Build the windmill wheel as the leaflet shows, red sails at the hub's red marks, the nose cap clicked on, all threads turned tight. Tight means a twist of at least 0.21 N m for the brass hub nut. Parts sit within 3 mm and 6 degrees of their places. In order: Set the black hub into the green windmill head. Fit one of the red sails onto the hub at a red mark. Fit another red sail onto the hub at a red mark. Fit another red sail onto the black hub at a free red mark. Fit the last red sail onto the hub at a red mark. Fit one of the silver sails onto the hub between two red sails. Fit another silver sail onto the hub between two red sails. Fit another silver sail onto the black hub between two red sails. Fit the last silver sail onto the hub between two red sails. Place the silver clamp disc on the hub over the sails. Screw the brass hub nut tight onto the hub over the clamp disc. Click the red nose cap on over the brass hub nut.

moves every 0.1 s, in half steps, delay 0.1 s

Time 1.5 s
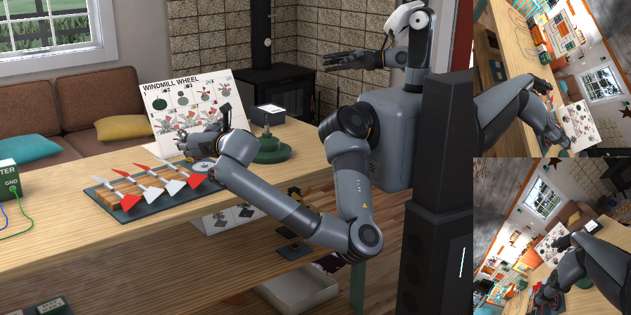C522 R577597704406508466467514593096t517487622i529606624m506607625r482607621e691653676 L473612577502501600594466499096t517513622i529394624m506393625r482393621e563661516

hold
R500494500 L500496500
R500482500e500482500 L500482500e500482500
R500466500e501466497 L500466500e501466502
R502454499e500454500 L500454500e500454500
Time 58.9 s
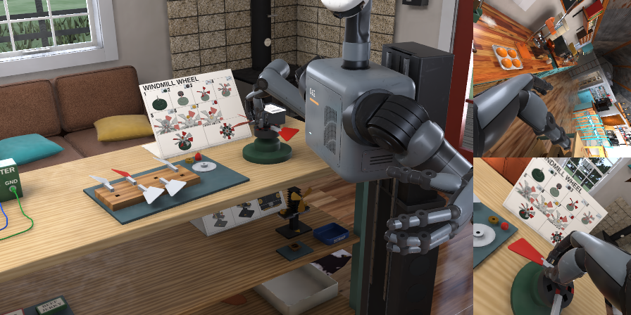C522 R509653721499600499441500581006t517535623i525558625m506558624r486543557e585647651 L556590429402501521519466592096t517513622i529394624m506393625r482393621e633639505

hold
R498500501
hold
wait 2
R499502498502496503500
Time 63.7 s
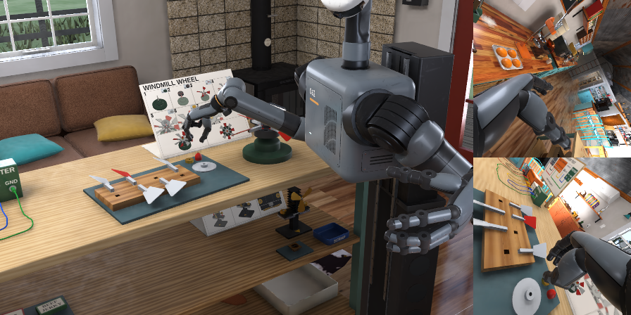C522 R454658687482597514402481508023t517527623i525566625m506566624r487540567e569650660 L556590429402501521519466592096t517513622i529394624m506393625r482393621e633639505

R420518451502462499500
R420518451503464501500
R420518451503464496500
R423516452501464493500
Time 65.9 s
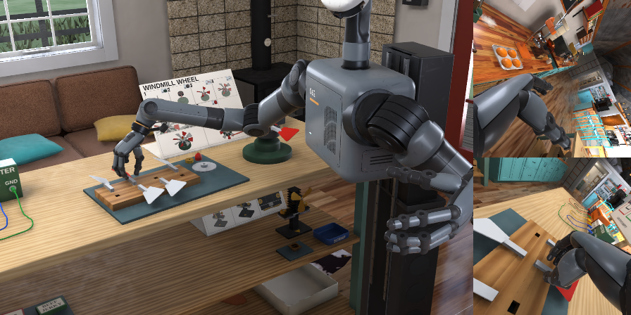C522 R404675656500600500420500440023t517527623i525566625m506566624r487540567e509635665 L556590429402501521519466592096t517513622i529394624m506393625r482393621e633639505

R500516500
R500514500
R500512500
hold
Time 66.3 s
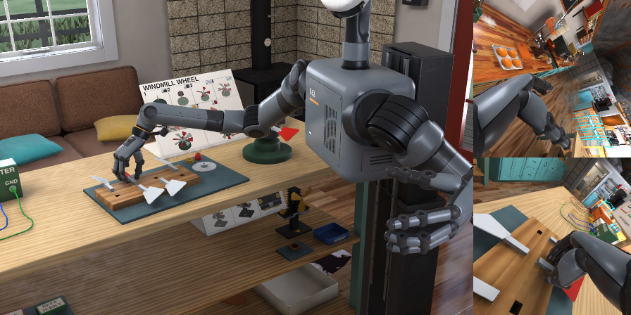C522 R404679656500600500420500440023t517527623i525566625m506566624r487540567e509636664 L556590429402501521519466592096t517513622i529394624m506393625r482393621e633639505

R500502500
Rt500502500i500497500m500497500
Rt500505500i499495500m500495500
Ri499494500
Rt500504500i499494500m500495500
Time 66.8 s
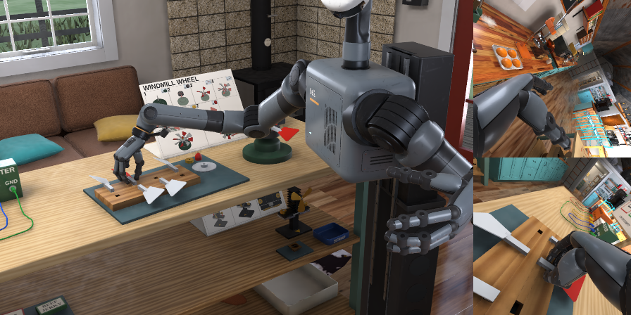C522 R404679656500600500420500440017t517529624i525563625m506563625r487540567e509636664 L556590429402501521519466592096t517513622i529394624m506393625r482393621e633639505

Rt500504500i499494500m500495500
Rt500504500i499494500m500495500
Rt500504500i499493499m500495500
Rt500505498i500496498m500498498
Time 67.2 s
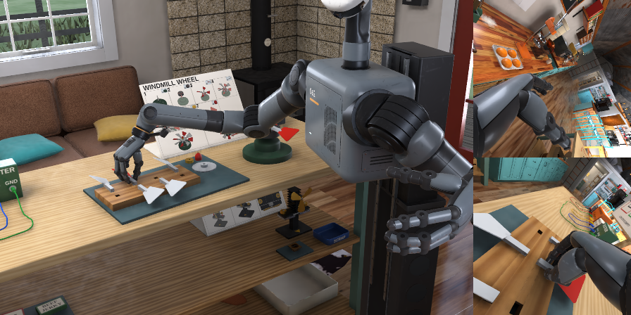C522 R403679656500600500420500440009t517532624i524558626m506558625r487540567e509636664 L556590429402501521519466592096t517513622i529394624m506393625r482393621e633639505

Rt501514495i499492496m500495496r500500497
Rt503522491i499489495m500491495
R501500502t503523491i499488495r500500497
R501490502i499487495m500490496r500500497
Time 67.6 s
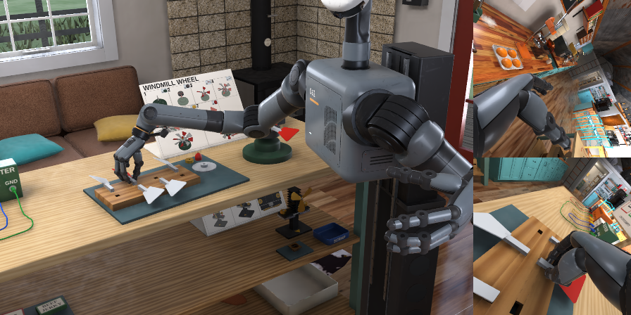C522 R404679656500600500420500440007t517535623i524558625m506558624r487540564e509636664 L556590429402501521519466592096t517513622i529394624m506393625r482393621e633639505

R501476502t503521492r500500497
R501464502r500500497
R507458505501500502500r500500497
R524458526502504508500
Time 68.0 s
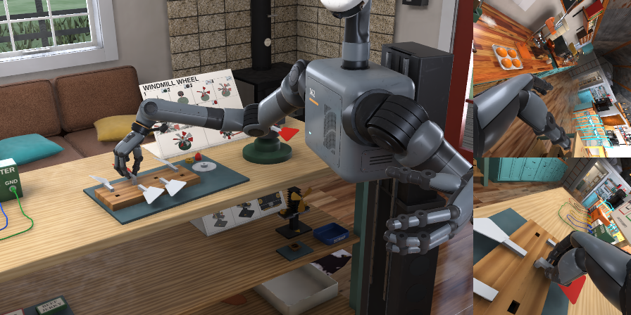C522 R404674656500600500420500440006t517535623i524558625m506557624r487541561e510635665 L556590429402501521519466592096t517513622i529394624m506393625r482393621e633639505

R541460548504506516500r500501497
R548468558506510524500e580524529
R550478557508514527500
R548484553509518529500r500501499
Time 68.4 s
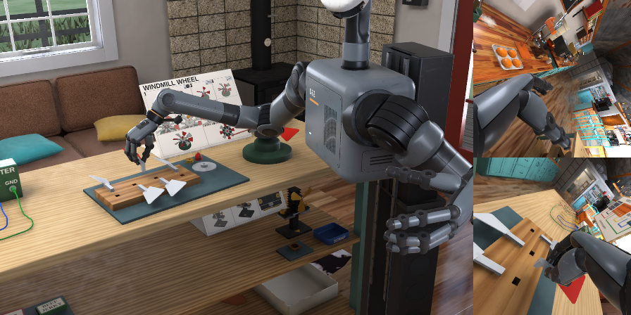C522 R412666666486599504417491445006t517535623i524557625m506557624r487541557e521638671 L556590429402501521519466592096t517513622i529394624m506393625r482393621e633639505

R547484552509520529500
R548486553508522527500
R551486559510522526500
R559482568506526519500
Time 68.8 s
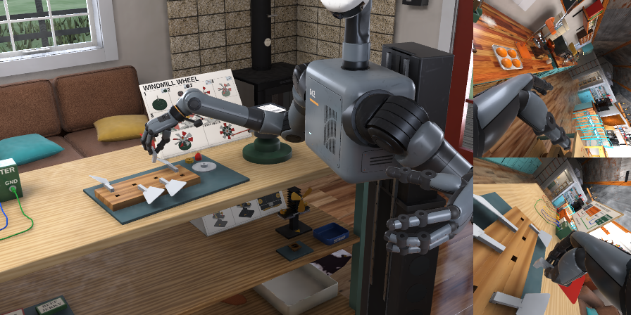C522 R422663678467593515413476457006t517535623i524557625m506557624r486542557e541644671 L556590429402501521519466592096t517513622i529394624m506393625r482393621e633639505

R562480575501530511500
R566480578500530504500
R566480578498530501500
R568478577497530502500
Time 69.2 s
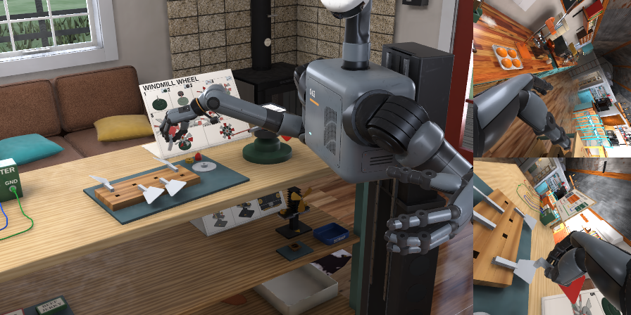C522 R436658695464590524408469475006t517535623i524557625m506557624r486542557e556647668 L556590429402501521519466592096t517513622i529394624m506393625r482393621e633639505

R570478576497530502500e539506483
R571478575498532501500
R572478572498532501500
R573478569498530501500
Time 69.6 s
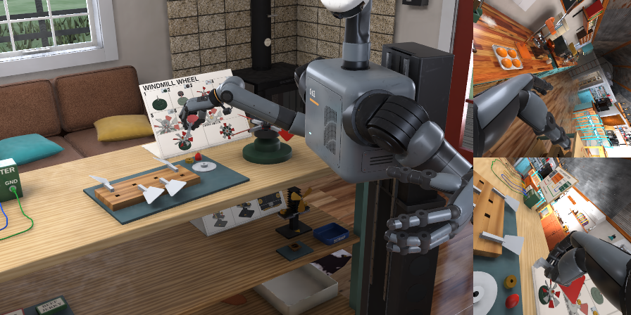C522 R452653712468590530405467498006t517535623i524557625m506557624r486542557e565647665 L556590429402501521519466592096t517513622i529394623m506393625r482393621e633639505

R576476567497530502500
R578476566497532502500
R581478563499532503500
R584476556499530503500
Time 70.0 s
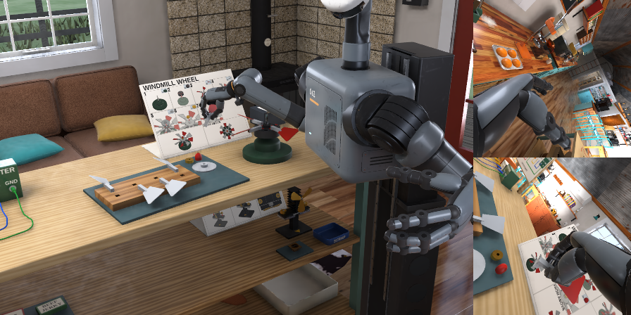C522 R469648727474590534408466521006t517535623i524557625m506557624r486542557e572647663 L556590429402501521519466592096t517513622i529394623m506393625r482393621e633639505

R588478552498530501500
R591478543499530503500
R595476534499530503500
R599478521496530500500
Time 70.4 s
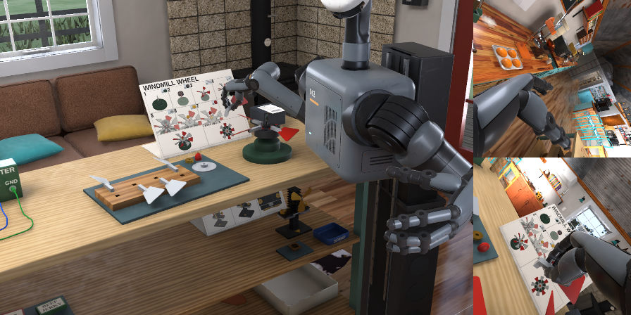C522 R489644737480590538416464541006t517535623i524557625m506557624r486542557e579647658 L556590429402501521519466592096t517513622i529394624m506393625r482393621e633639505

R599480509490530499500
R588482501482528496500
R577486498476524493500
R571492500473522492500
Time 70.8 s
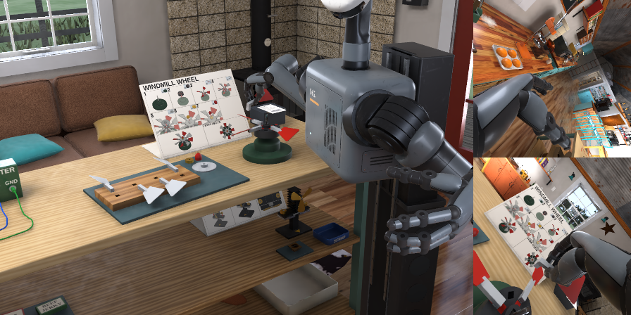C522 R507640739488593534426468559006t517535623i524557625m506557624r486542557e586646653 L556590429402501521519466592096t517513622i529394624m506393625r482393621e633639505

R569498500470520491500
R569512500468518492500
R566528500469516494500
R550546500475514496500
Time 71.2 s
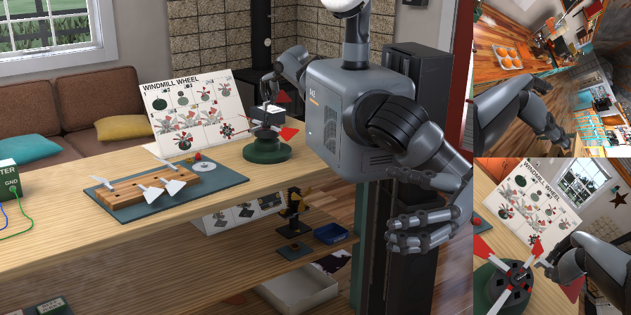C522 R525641738497599511436489576006t517535623i524557625m506557624r486542557e591642655 L556590429402501521519466592096t517513622i529394623m506393625r482393621e633639505

R532558500482510496500
R516550500489504497500
R505534502e493510488
R500518500
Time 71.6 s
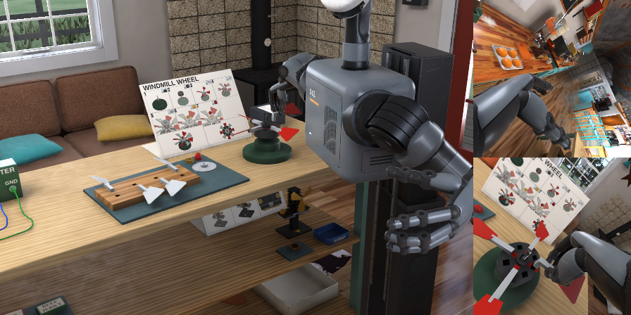C522 R531652738499600499441500581006t517535623i524557625m506557624r486542557e592642652 L556590429402501521519466592096t517513622i529394624m506393625r482393621e633639505

R500508500
hold
hold
hold
R497502499503496498500
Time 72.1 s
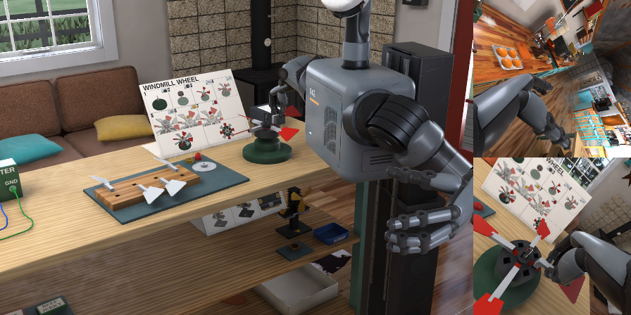C522 R532654738499600499441500580006t517535623i524557625m506557624r486542557e592643651 L556590429402501521519466592096t517513622i529394624m506393625r482393621e633639505

R496504500508494498500
R498506501
R500506500502498499500
R500506500
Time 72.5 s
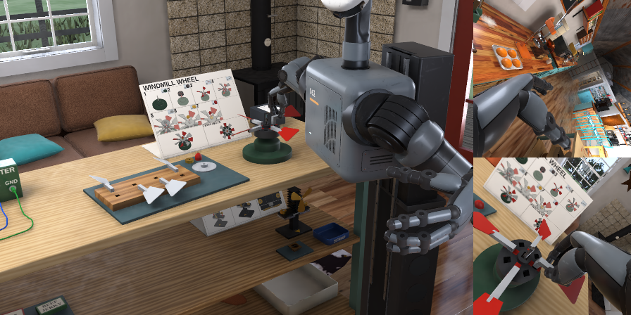C522 R531654738500600503438498579006t517535623i524557625m506557624r486542557e592644650 L556590429402501521519466592096t517513622i529394624m506393625r482393621e633639505

R500508500
R500512500
R500514500
R500516500
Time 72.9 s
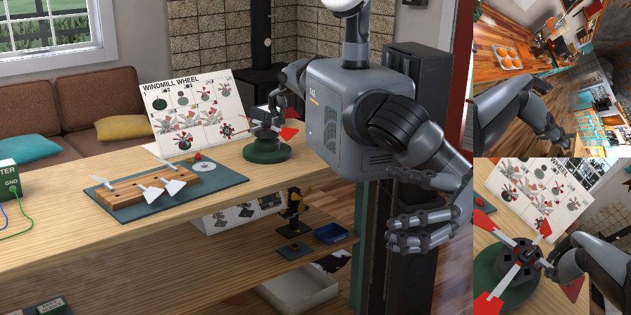C522 R531657738501600503438498578006t517535623i524557625m506557624r486542557e592644649 L556590429402501521519466592096t517513622i529394624m506393625r482393621e633639505

R500518500
R500516500
R500510500
R500504500
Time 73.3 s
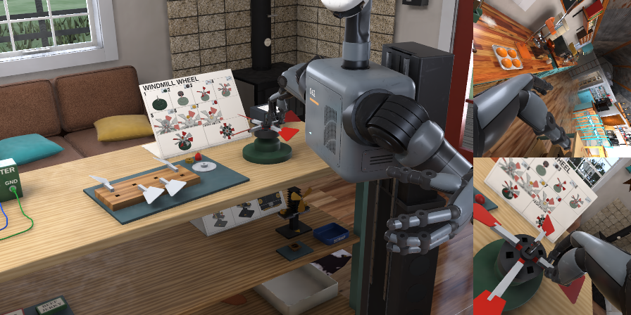C522 R531660738501600503438498578006t517535623i524557625m506557624r486542557e591645648 L556590429402501521519466592096t517513622i529394624m506393625r482393621e633639505

hold
hold
Rt502516495i499491497m500492497
Rt500505499i500497499m500497499
Rt500499500i500501500m500501500
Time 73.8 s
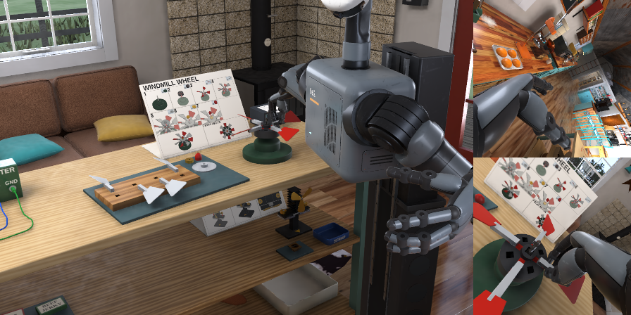C522 R531660738501600503438498578007t517534623i524557625m506557624r486542557e591645648 L556590429402501521519466592096t517513622i529394624m506393625r482393621e633639505

Rt500499500i500502500m500502500
Rt500499500i500502500m500502500
Rt500499500i500503500m500503500
Rt500497499i500505500m500503499
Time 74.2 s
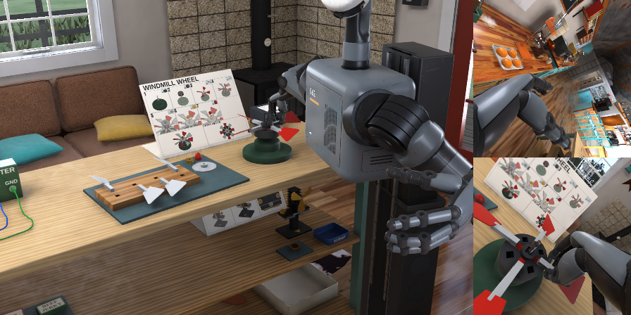C522 R531660738501600503438498578011t517532623i525558624m506559625r486542557e591645648 L556590429402501521519466592096t517513622i529394624m506393625r482393621e633639505

hold
Ri500505501m500502500
Rt500501500i500505501
R499500503
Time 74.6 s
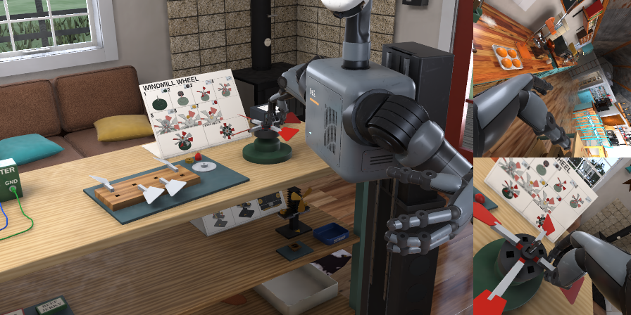C522 R531660738501600503438498578016t516529623i525561624m506562624r486542557e591645648 L556590429402501521519466592096t517513622i529394624m506393625r482393621e633639505

R499488503
R498470501t500498500i501507500m500504500r500499502
R494446497505496502500i500503500r500499505
R487432493510492501500t500497501i500501500r500498506
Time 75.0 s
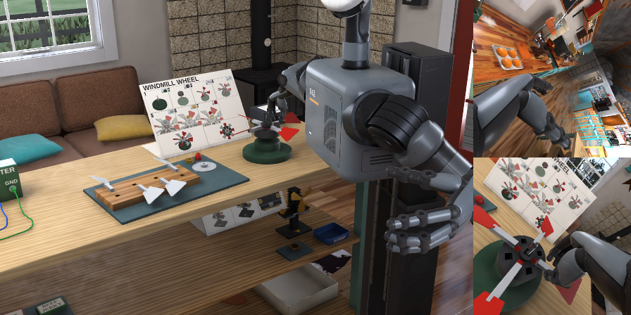C522 R531658738501600503438498578018t517530623i525566625m506563624r487542557e592644649 L556590429402501521519466592096t517513622i529394624m506393625r482393621e633639505

R473434488517484502500r500499506
R455446481523478503500r500499505
R443466479525474504500i500499500
R435486479526472506500r500500502
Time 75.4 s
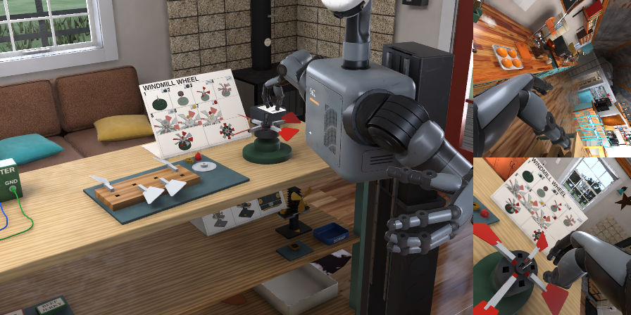C522 R527645736499599513431490572023t516527624i525567625m506566624r487540564e592643651 L556590429402501521519466592096t517513622i529394624m506393625r482393621e633639505

R434500480526472506500
R433510478526472506500
R429518475521470504500
R422522470514468501500
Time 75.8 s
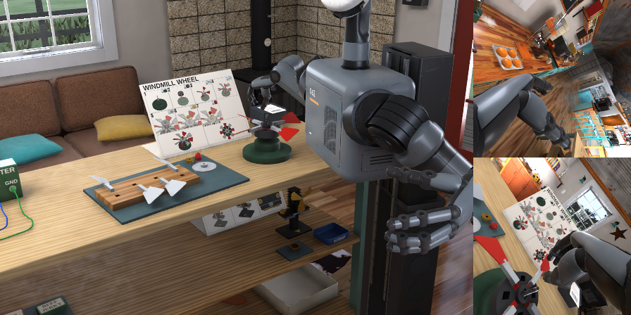C522 R510643732489594533418473550023t516527624i525567625m506567624r487540566e590646648 L556590429402501521519466592096t517513622i529394624m506393625r482393621e633639505

R415524467508464498500
R414526461505462497500
R416526455503462496500
R418526452502462495500
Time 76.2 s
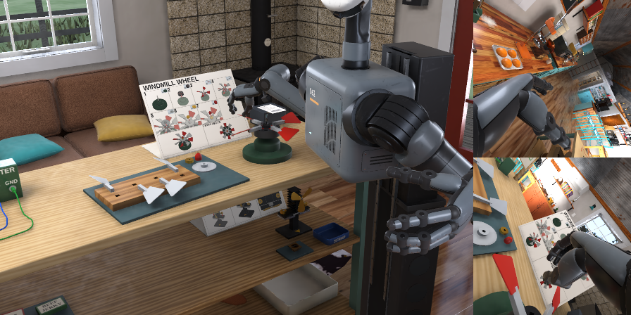C522 R492648725481591537408471525023t516527624i525567625m506567624r487540566e586647651 L556590429402501521519466592096t517513622i529394624m506393625r482393621e633639505

R419526449504462495500e470502528
R422526447504464495500
R425524443503464496500
R426524441503462496500
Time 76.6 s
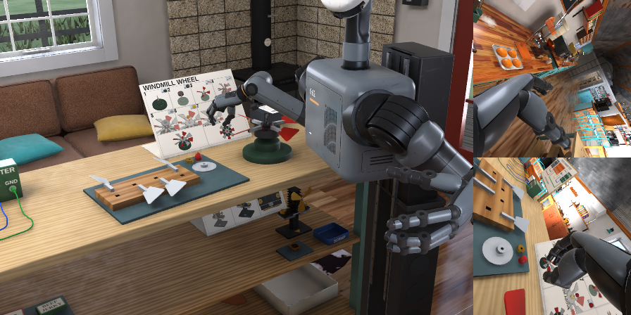C522 R474653714475591533403474497023t516527624i525567625m506567624r487540566e580647657 L556590429402501521519466592096t517513622i529394624m506393625r482393621e633639505

R430524440501462493500
R433524441497466490500
R439522447491468484500
R444518453487470480500
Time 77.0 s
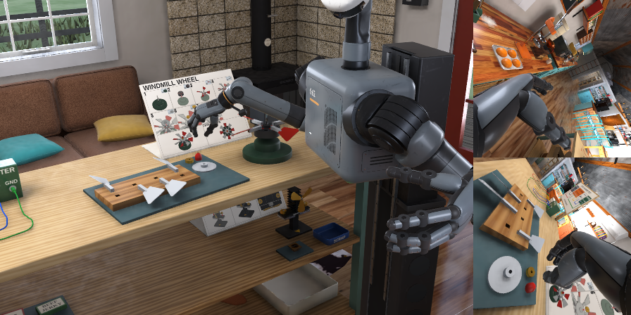C522 R458659701472592526407480471023t516527624i525567625m506567624r487540566e572645665 L556590429402501521519466592096t517513622i529394624m506393625r482393621e633639505

R449516458485474477500
R452518458486476476500
R450520459486474476500
R450524459485476477500
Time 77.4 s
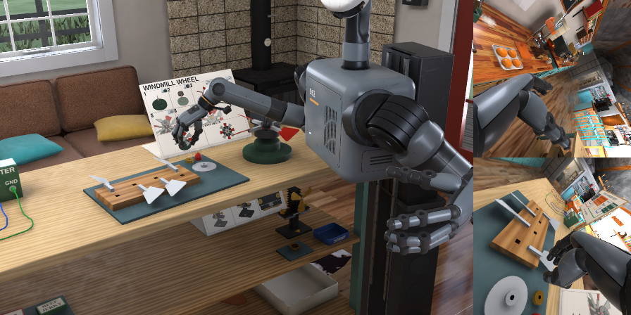C522 R447663690484598512412491453023t516527624i525567625m506567624r487540566e557640675 L556590429402501521519467592096t517513622i529394624m506393625r482393621e633639505

R453532460487482480500
R457540464489486485500
R473538476495492491500
R489530488
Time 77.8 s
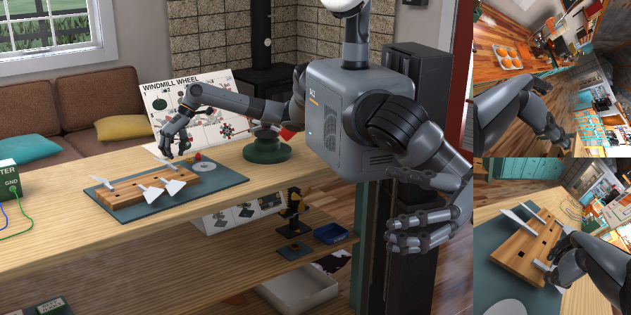C522 R437670682499600501419499441023t516527624i525567625m506567624r487540566e541637677 L556590429402501521519466592096t517513622i529394624m506393625r482393621e633639505

R498518497
R500508500498500501500
hold
hold
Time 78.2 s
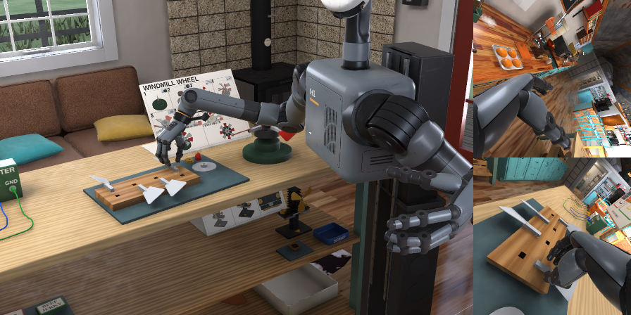C522 R436675680500600500420500440023t516527624i525567625m506567624r487540566e539638676 L556590429402501521519466592096t517513622i529394624m506393625r482393621e633639505

hold
hold
R500506500
R500512500
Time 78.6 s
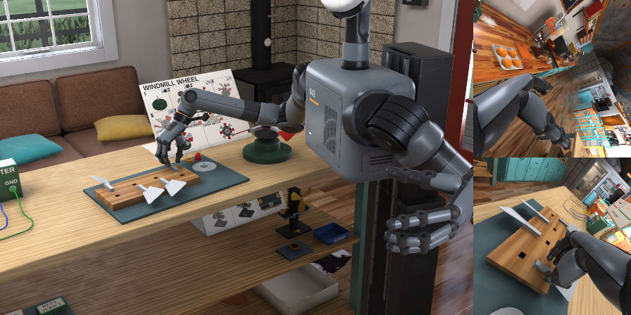C522 R436675680500600500420500440023t516527624i525567625m506567624r487540566e539638676 L556590429402501521519466592096t517513622i529394624m506393625r482393621e633639505

R500516500
R500518500
R500516500
R500510500
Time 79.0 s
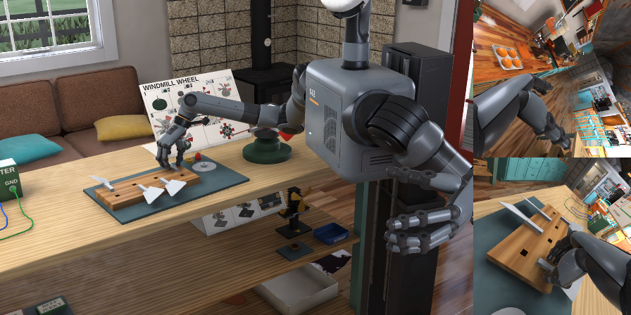C522 R436678680500600500420500440023t516527624i525567625m506567624r487540566e539639676 L556590429402501521519466592096t517513622i529394624m506393625r482393621e633639505

R500506500
hold
Rt500503500i500497500m500498500
Rt500505500i500495500m500496500
Rt500506500i500495500m500496500
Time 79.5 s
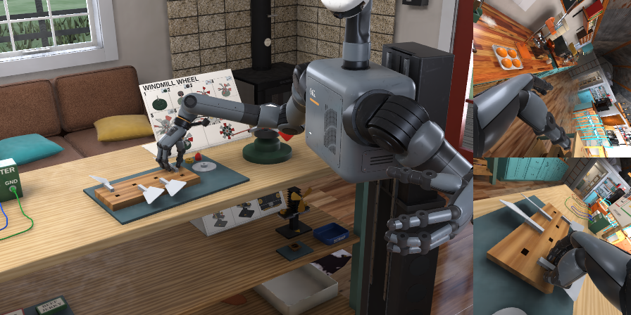C522 R436679680500600500420500440022t516527624i525566625m506566624r487540566e539639675 L556590429402501521519466592096t517513622i529394624m506393625r482393621e633639505

Rt500506500i499495500m500496501
Rt501506500i499495500m500496501
Rt501507500i500498500m500495500
Rt501507499i500500499m500494499
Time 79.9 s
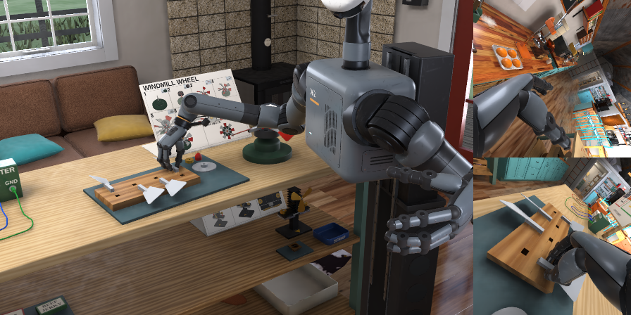C522 R436679680500600500420500440012t516532624i525560625m506561625r487540566e539639676 L556590429402501521519466592096t517513622i529394624m506393625r482393621e633639505

Rt500503499i500498499m500498499
Rt501511496i499493498m500496498r500500499
Rt502519493i499488497m500492496r500500497
R497500499t503526490i499486496m500489495
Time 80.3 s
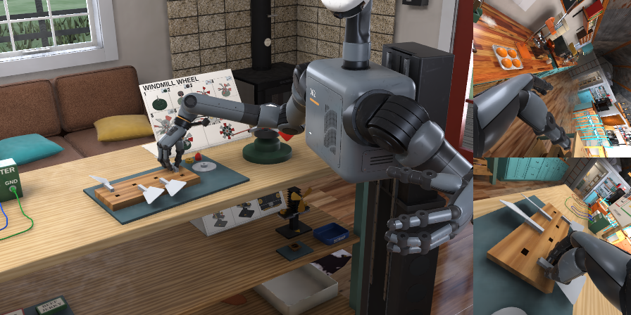C522 R436679680500600500420500440009t517534624i525560625m506559625r487540566e539639676 L556590429402501521519466592096t517513622i529394624m506393625r482393621e633639505

R500490500i499487495r500500497
R500476500r500500497
R501462502501500502500
R507454505m500489494r500500497
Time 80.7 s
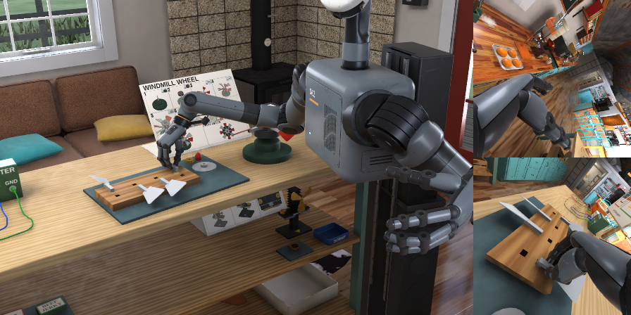C522 R435677680500600500420500440006t516536624i525558625m506558625r487540562e539638676 L556590429402501521519466592096t517513622i529394624m506393625r482393621e633639505

R524450519504504507500e528500505
R543452536508510514500r500501497
R557460544514514522500
R561470548516516525500
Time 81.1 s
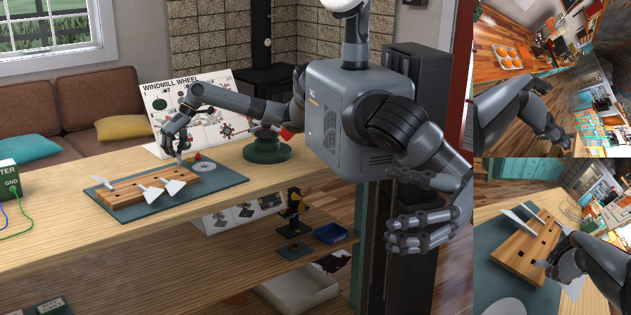C522 R440667684494600503418497443006t516536624i525558625m506558624r487540559e545638677 L556590429402501521519466592096t517513622i529394623m506393625r482393621e633639505

R563478547519516526500m500489495r500501499
R564482549519518526500
R567484554520520523500
R574482559517522518500r500501499
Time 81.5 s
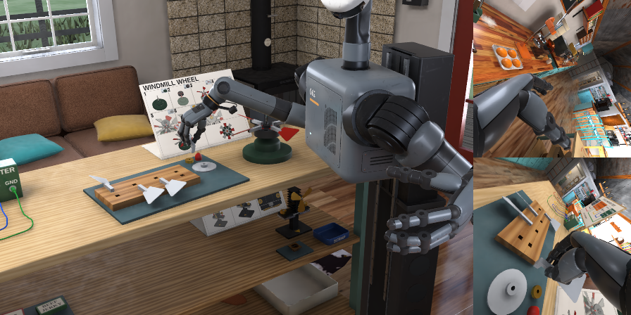C522 R453661695476595518413487452006t516536624i525558625m506558625r487542557e565641672 L556590429402501521519466592096t517513622i529394623m506393625r482393621e633639505

R579480564510524510500
R580480565504524503500
R582480564502524499500
R583480563501524497500
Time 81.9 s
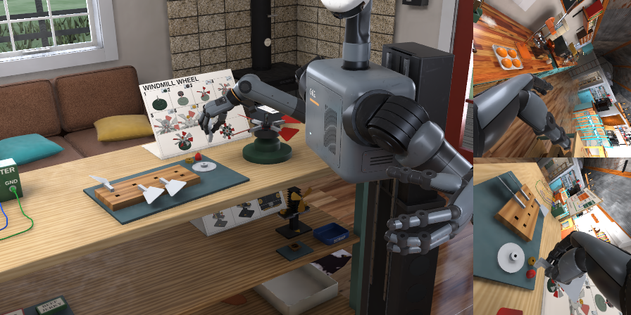C522 R470657709472591531407483467006t516536624i525558625m506558625r486543557e580642665 L556590429402501521519466592096t517513622i529394624m506393625r482393621e633639505

R585480562499526498500
R586480560498526497500
R582480557492524493500
R579480555481522490500
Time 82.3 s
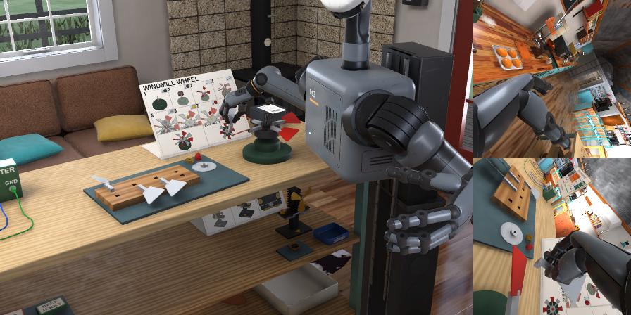C522 R489652723480592535402484485006t516536624i525558625m506558625r486543557e589639661 L556590429402501521519466592096t517513622i529394623m506393625r482393621e633639505

R572482551474520487500
R567484547472518486500
R567486545468518488500
R566492544469518490500
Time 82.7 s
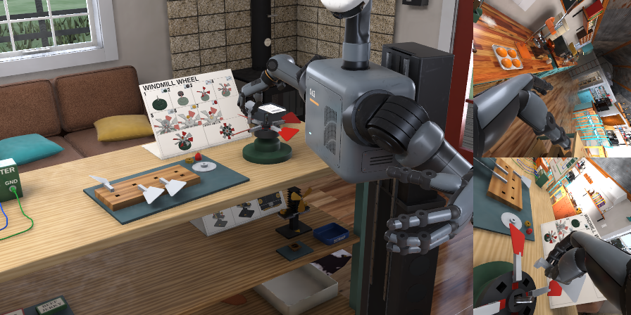C522 R506649734492598520400491503006t516536624i525558625m506558625r486543557e592632665 L556590429402501521519466592096t517513622i529394624m506393625r482393621e633639505

R565502542475514491500
R560514538481510495500
R539524524
R515526510497502499500
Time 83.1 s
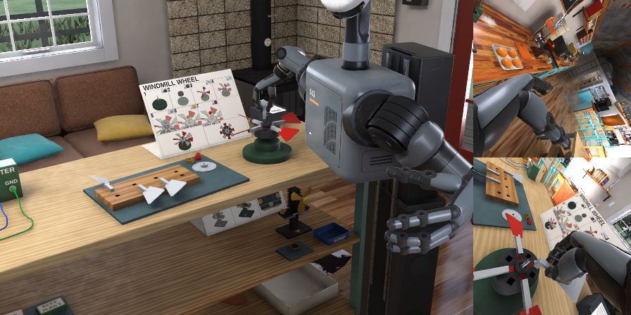C522 R520650742499600501401499514006t516536624i525558625m506558625r486543557e592626670 L556590429402501521519466592096t517513622i529394624m506393625r482393621e633639505

R504516503
R500506500
R500502500t505524490i499487495
hold
